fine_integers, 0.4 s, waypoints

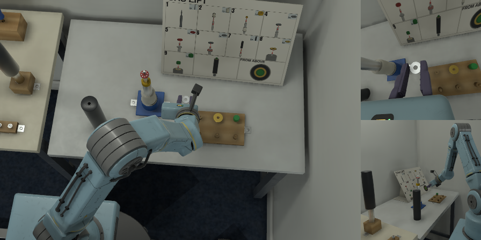R 489 -307 146, 80 0 -60, -1 -100 0, 23. Camera -12 -324 1415, 32 3 -95, 8 -100 0
48914,-30704,14613,28036,-90,14124,2326

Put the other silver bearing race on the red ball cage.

50590,-24260,24160,28652,2329,14568,0
